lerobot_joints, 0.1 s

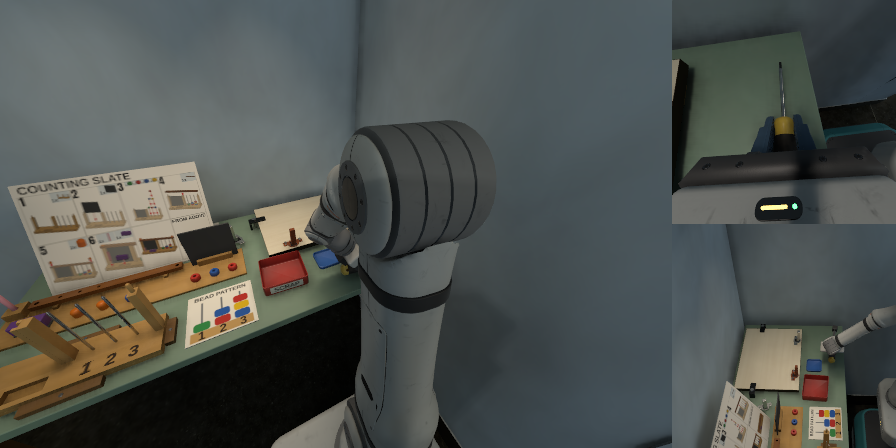R joints 7 5 131 -51 55 -59, 405 -184 23, -4 -64 -77, -100 5 1, 27. Torso joints 227. Base. Camera 3 113 515, 74 -34 -58, -42 -91 0
{"j1.pos": 6.7, "j2.pos": 4.6, "j3.pos": 130.9, "j4.pos": -51.2, "j5.pos": 54.9, "j6.pos": -59.3, "grip.pos": 24, "t1.pos": 226.8, "forward.pos": 0.0, "left.pos": 0.0, "turn_left.pos": 0.0}

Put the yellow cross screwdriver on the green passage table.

{"j1.pos": 7.1, "j2.pos": 4.9, "j3.pos": 131.4, "j4.pos": -52.0, "j5.pos": 54.2, "j6.pos": -58.6, "grip.pos": 0, "t1.pos": 226.9, "forward.pos": 0.1, "left.pos": 0.0, "turn_left.pos": 0.0}
